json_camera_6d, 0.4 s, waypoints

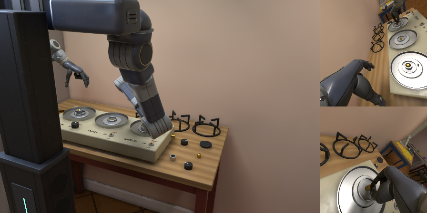R -57 82 1210, -3 93 36, 100 0 10, 0, tips 11 37 123, 16 56 125, 6 45 63, -10 43 56, -22 42 51. L -474 -122 1420, -3 93 37, -99 3 -15, 93, tips 15 7 124, 24 -101 125, 6 -101 126, -10 -40 66, -21 -39 59. Base. Camera 637, 3 -93 -37
{"right": {"position": [-0.057, 0.082, 1.210], "rotation": [-0.092, -0.364, 0.927, 0.995, -0.004, 0.097], "gripper": 0.000, "thumb": [0.011, 0.037, 0.123], "index": [0.016, 0.056, 0.125], "middle": [0.006, 0.045, 0.063], "ring": [-0.010, 0.043, 0.056], "little": [-0.022, 0.042, 0.051]}, "left": {"position": [-0.474, -0.122, 1.420], "rotation": [0.149, 0.370, -0.917, -0.988, 0.026, -0.150], "gripper": 0.093, "thumb": [0.015, 0.007, 0.124], "index": [0.024, -0.101, 0.125], "middle": [0.006, -0.101, 0.126], "ring": [-0.010, -0.040, 0.066], "little": [-0.021, -0.039, 0.059]}, "base": [0.000, 0.000, 0.000]}

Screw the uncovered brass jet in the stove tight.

{"right": {"position": [-0.057, 0.082, 1.211], "rotation": [-0.091, -0.366, 0.926, 0.995, -0.003, 0.096], "gripper": 0.000, "thumb": [0.017, 0.052, 0.118], "index": [0.019, 0.039, 0.118], "middle": [0.006, 0.045, 0.063], "ring": [-0.010, 0.043, 0.056], "little": [-0.021, 0.041, 0.051]}, "left": {"position": [-0.474, -0.122, 1.421], "rotation": [0.149, 0.370, -0.917, -0.988, 0.026, -0.150], "gripper": 0.093, "thumb": [0.015, 0.008, 0.125], "index": [0.024, -0.101, 0.125], "middle": [0.006, -0.101, 0.126], "ring": [-0.010, -0.040, 0.066], "little": [-0.021, -0.040, 0.059]}, "base": [0.000, 0.000, 0.000]}
